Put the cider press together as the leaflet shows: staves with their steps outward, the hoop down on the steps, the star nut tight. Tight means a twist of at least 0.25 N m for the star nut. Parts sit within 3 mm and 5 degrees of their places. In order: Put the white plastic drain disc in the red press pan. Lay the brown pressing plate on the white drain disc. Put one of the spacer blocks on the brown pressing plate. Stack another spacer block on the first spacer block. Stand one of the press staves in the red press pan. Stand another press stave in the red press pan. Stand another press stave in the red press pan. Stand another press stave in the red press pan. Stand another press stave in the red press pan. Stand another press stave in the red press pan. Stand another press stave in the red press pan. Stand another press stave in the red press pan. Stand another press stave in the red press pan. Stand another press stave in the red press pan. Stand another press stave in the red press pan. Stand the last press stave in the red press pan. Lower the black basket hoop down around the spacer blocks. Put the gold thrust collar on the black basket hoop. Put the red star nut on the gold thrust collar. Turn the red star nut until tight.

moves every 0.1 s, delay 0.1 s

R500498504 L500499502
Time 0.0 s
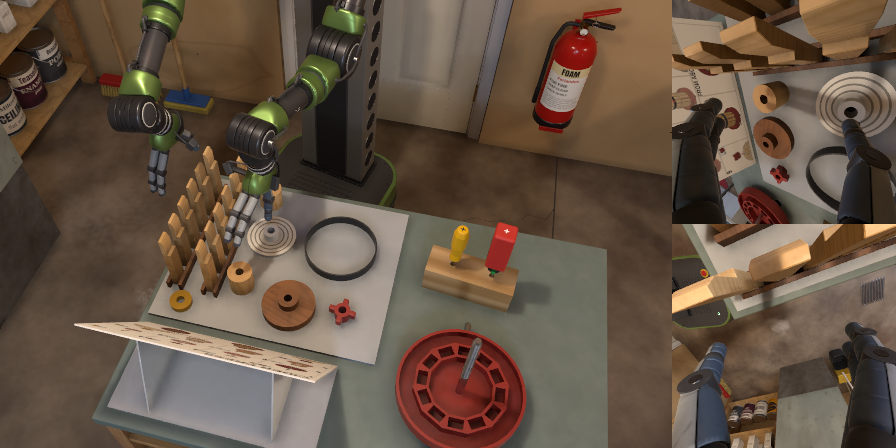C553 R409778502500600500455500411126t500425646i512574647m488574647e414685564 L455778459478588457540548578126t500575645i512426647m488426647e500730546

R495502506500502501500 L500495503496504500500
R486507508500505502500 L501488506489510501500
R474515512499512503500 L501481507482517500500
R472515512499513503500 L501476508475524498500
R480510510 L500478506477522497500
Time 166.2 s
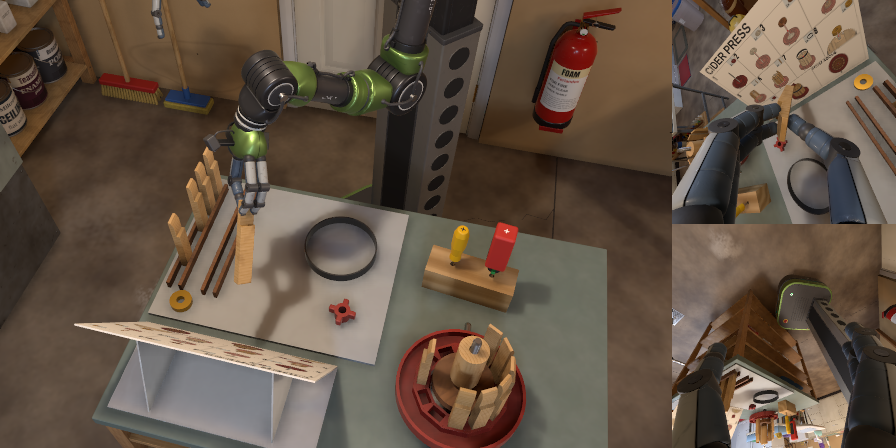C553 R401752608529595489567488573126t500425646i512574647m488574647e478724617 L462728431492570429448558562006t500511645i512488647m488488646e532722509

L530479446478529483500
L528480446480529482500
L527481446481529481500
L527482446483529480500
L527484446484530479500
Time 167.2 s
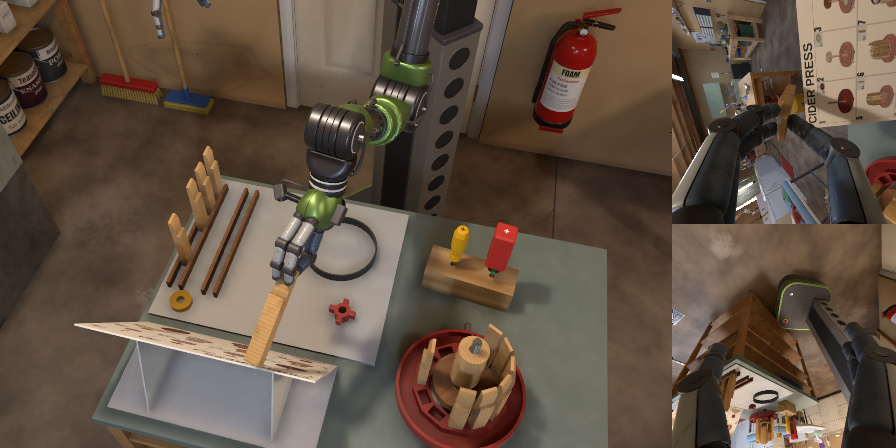C553 R401752608529595489567488573126t500425646i512574647m488574647e478724617 L486714381452549427545585528006t500511645i512488647m488487646e532717488

L535495449493531474500
L538498451495531473500
L541502454497531473500
L544507461499530473500
L547513469500530473500
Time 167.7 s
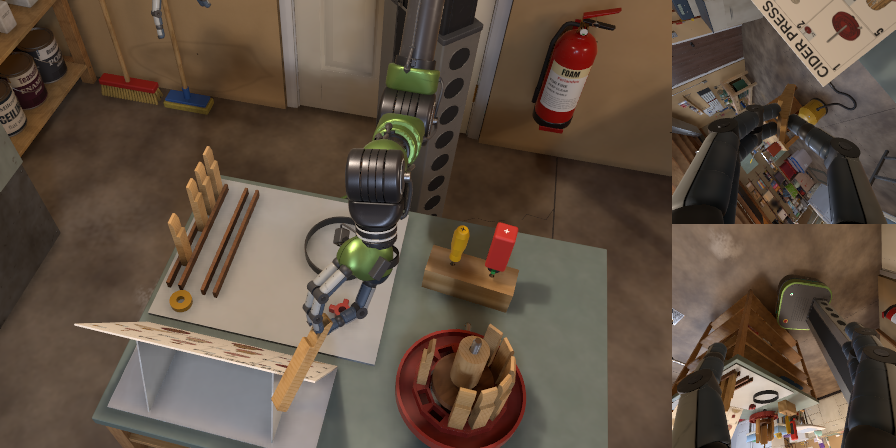C553 R401752608529595489567488573126t500425646i512574647m488574647e478724617 L500715363445564446577564498006t500511645i512488647m488487646e534707469

L547519482502529473500
L546524496503528474500
L544529513505527475500
L542532528506526475500
L539536541508526475500t500490496i500511495
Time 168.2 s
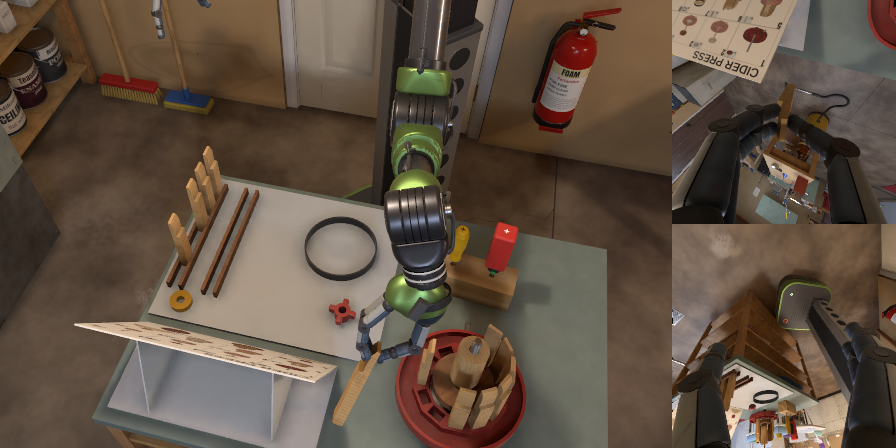C553 R401752608529595489567488573126t500425646i512574647m488574647e478724617 L520726362456585472588533465006t500511645i512488647m488487646e539704464

L535538551509525475500
L533539556510524477500
L532541559510522479500
L531540554510518482500
L530537546509514485500
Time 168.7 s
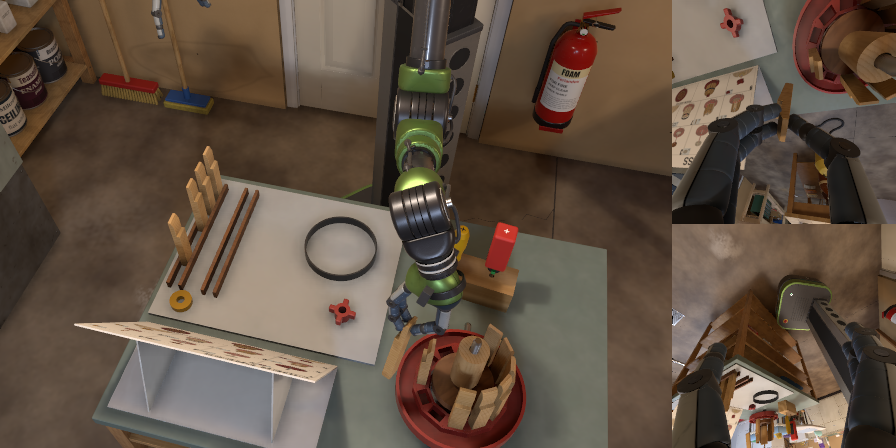C553 R401752608529595489567488573126t500425646i512574647m488574647e478724617 L536745387483599497578511438006t500511645i512489646m488487646e541714480

L528532531507511489500
L525528517505508492500
L523523503504505494500
L521518493
L516512490
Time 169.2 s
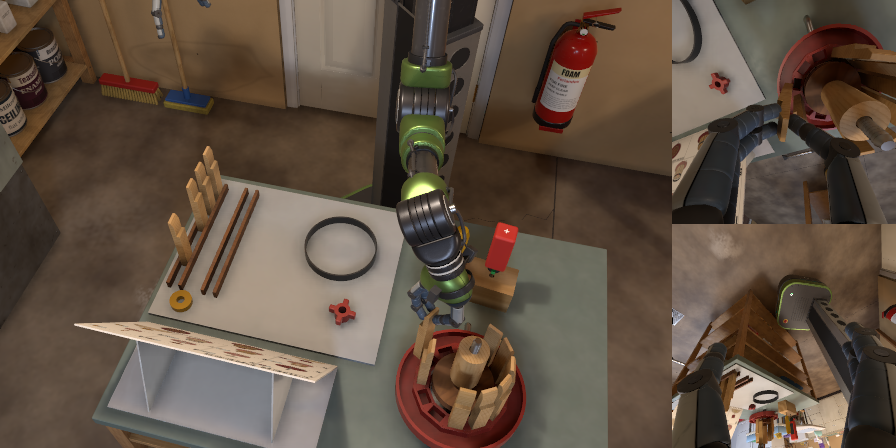C553 R401752608529595489567488573126t500425646i512574647m488574647e478724617 L545755392494600505572508431006t500511645i512489646m488487646e543717485

L510506493
hold
hold
hold
hold
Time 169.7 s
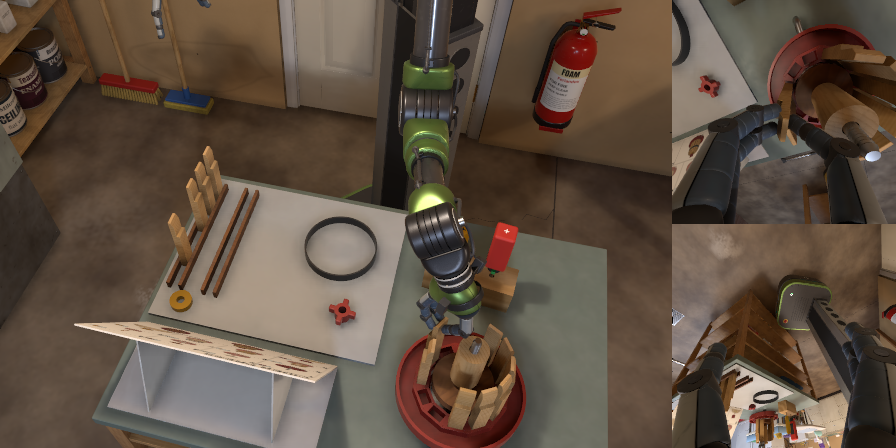C553 R401752608529595489567488573126t500425646i512574647m488574647e478724617 L548757390494600505572508431006t500511645i512489646m488487646e544716484

hold
hold
L500500502
hold
L500499502
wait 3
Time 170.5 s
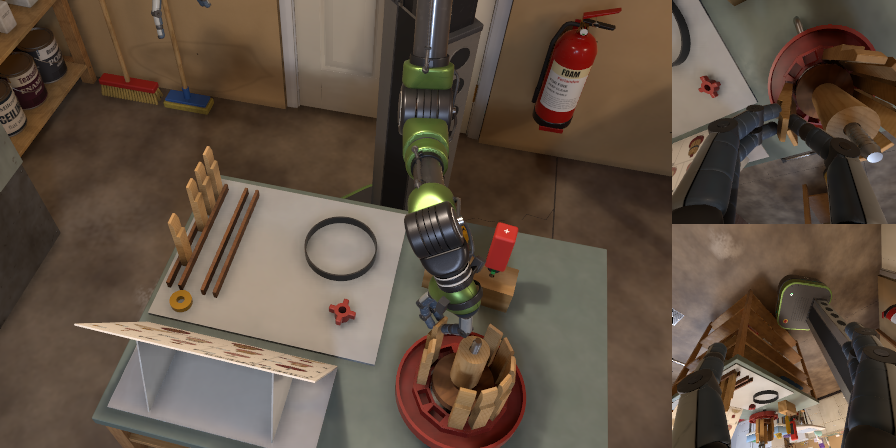C553 R401752608529595489567488573126t500425646i512574647m488574647e478724617 L548757390494600505572508431006t500511645i512489646m488487646e544716484

L501500501
L503501501501498501500
L504502501
L503504501501498501500
L502505501
L501506501
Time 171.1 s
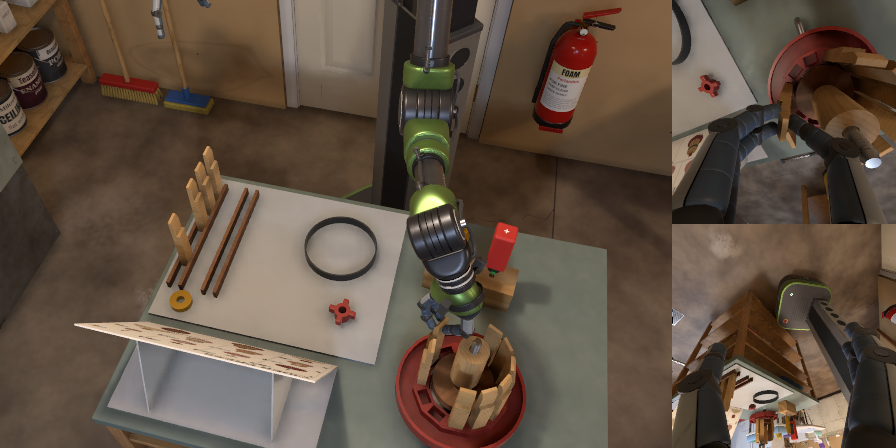C553 R401752608529595489567488573126t500425646i512574647m488574647e478724617 L548759390493600506574509433006t500511645i512489646m488487646e544716483

L501506501
L501506501499500499500
L500505502496500496500
L499505502494500494500
L499505503492500492500
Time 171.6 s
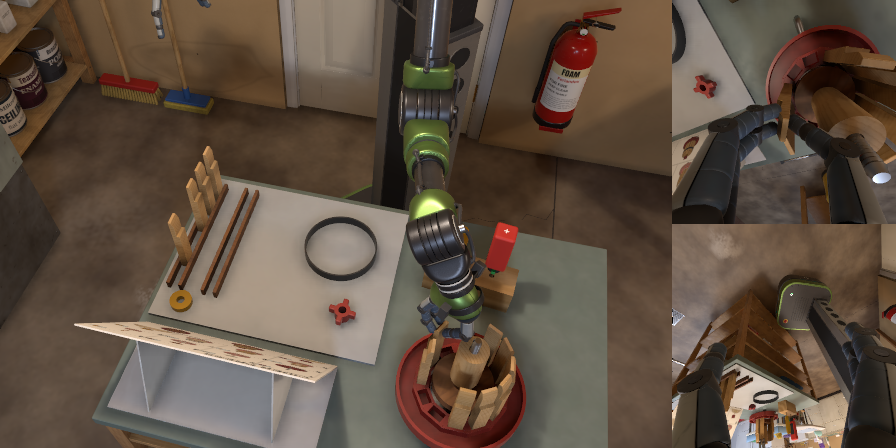C553 R401752608529595489567488573126t500425646i512574647m488574647e478724617 L549762390495600504574506433006t500511645i512489646m488488646e543717486

L499506502491500491500
L499506503492500492500
L499506502493500493500
L500505502t500494498i500505499m500504499
L500503501t500499500i500500501m500500501
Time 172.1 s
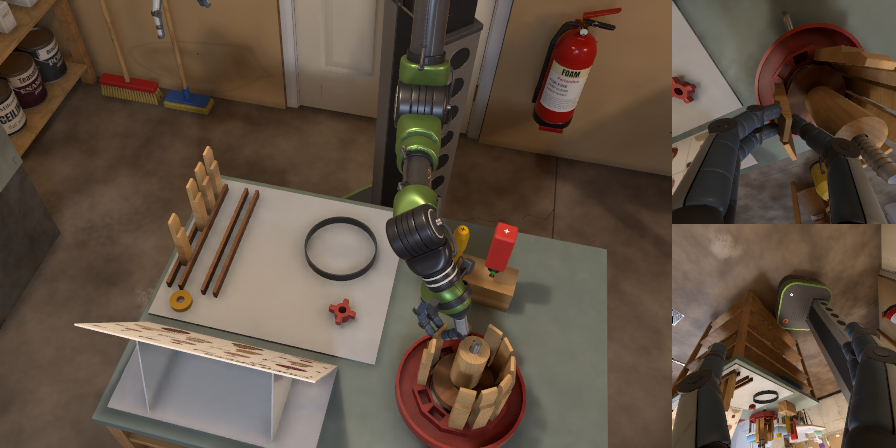C553 R401752608529595489567488573126t500425646i512574647m488574647e478724617 L548764390506600493574491433006t500512646i512489646m488488646e542719491

Lt500501499i500498500m500498500
Lt500502500i500497500m500497500
Lt500503499i500496499m500496499
Lt500506500i500495500m500494500
Lm500496501
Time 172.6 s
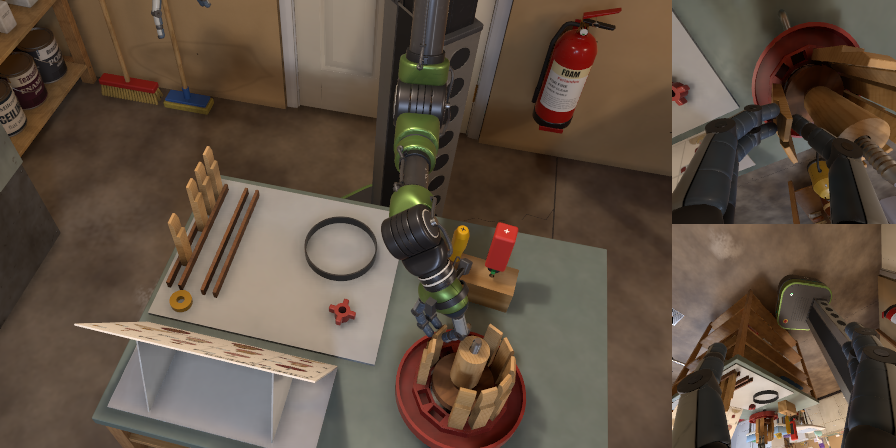C553 R401752608529595489567488573126t500425646i512574647m488574647e478724617 L548765390507599492574489433013t500515646i512486646m488485646e542719492

Lm500498501
L501497501t500501500
L501487502i500499500
L499475502499500501500t500502500i500497500m500498500
L494466505495497504500i500497500
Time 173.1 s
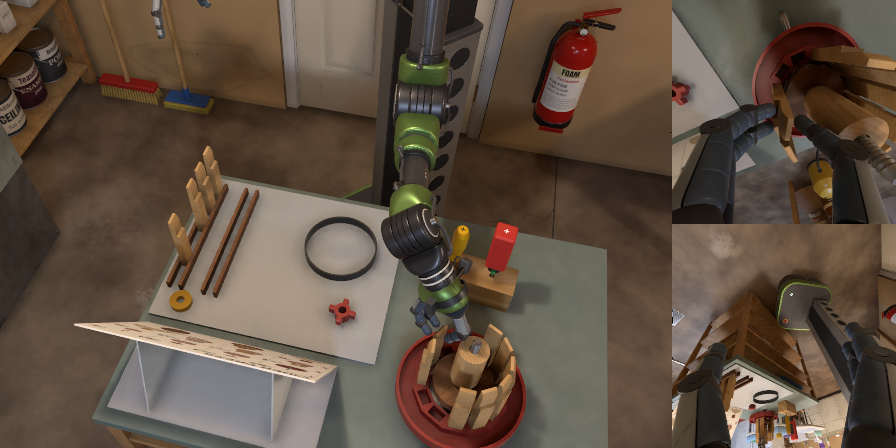C553 R401752608529595489567488573126t500425646i512574647m488574647e478724617 L548762390507599492574489433021t500520646i512482646m488481647e542719492

L486461508492494509500t500502500
L473460515487489515500
L462460520484485521500i500499500m500499500
L453466525483482526500
L449473526483480529500
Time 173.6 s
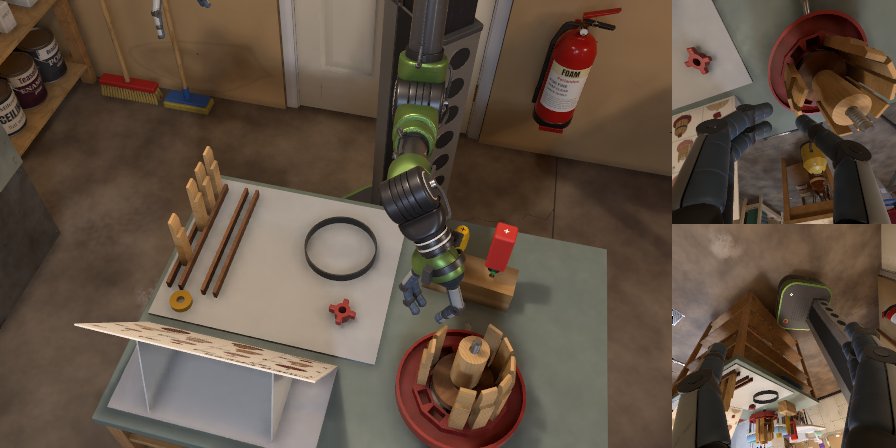C553 R401752608529595489567488573126t500425646i512574647m488574647e478724617 L535746396488596473585496448025t500522646i512479646m488479647e542722500

L448483525484479530500
L448490524485478531500
L450496523486478531500
L452499522488478532500
L454502521489478532500
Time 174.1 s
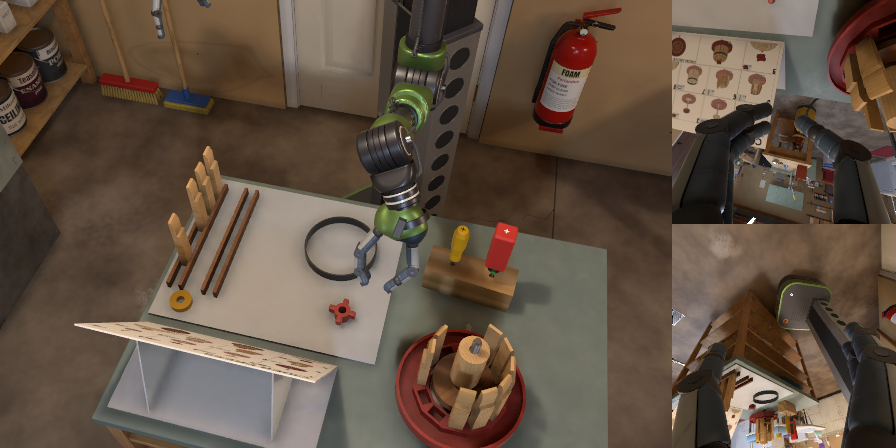C553 R401752608529595489567488573126t500425646i512574647m488574647e478724617 L513741405463575445593528475026t500522646i512479646m488479647e544724516

L455503521490477532500
L456505521492477532500
L457505521493477532500
L458506520494478531500
L458506520495478531500
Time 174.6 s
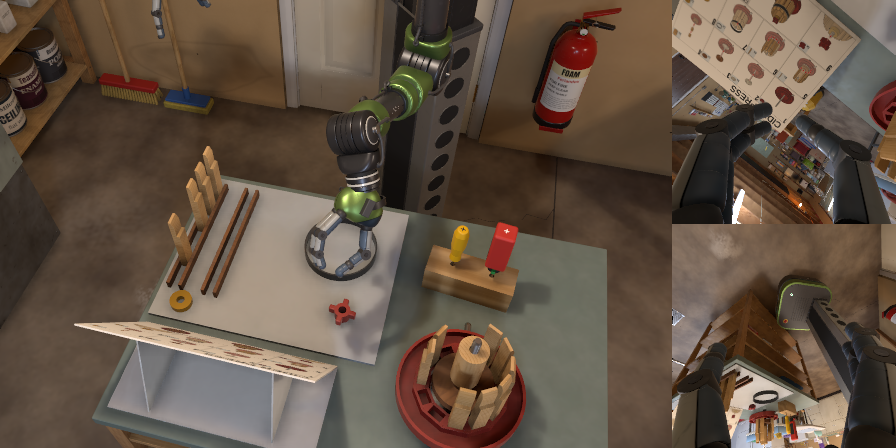C553 R401752608529595489567488573126t500425646i512574647m488574647e478724617 L495742412457550425578562496026t500522646i512479646m488479647e549724527

L458506520496478532500
L459506520497478532500
L459506520497479533500
L460505521498479533500
L459505521500480533500
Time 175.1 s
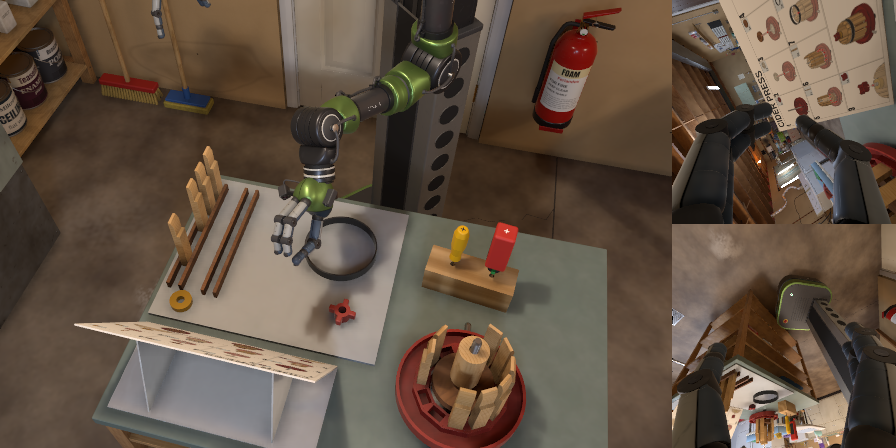C553 R401752608529595489567488573126t500425646i512574647m488574647e478724617 L477744420466527410541591512026t500522646i512479646m488479647e551724527

L459504522502480534500
L458503523503480535500
L458503524504480536500
L458502524506481536500
L458502525508482536500
